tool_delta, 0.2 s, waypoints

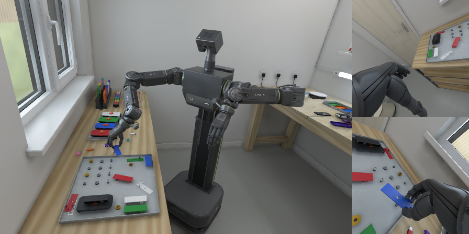R -268 621 935, -1 100 0, -88 0 -48, 19, tips 13 23 105, 21 54 105, 5 55 105, -9 35 47, -18 35 43. L 205 443 779, 0 100 0, 58 0 82, 81, tips 13 10 103, 18 -89 104, 3 -90 105, -11 -90 102, -24 -88 86. Base. Camera 1525, 3 42 91, 100 -8 0

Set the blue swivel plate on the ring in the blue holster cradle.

R421502497501501471485t501511497i499495499m500496499r500500500l500500500 L501500499500500500500 B500500500
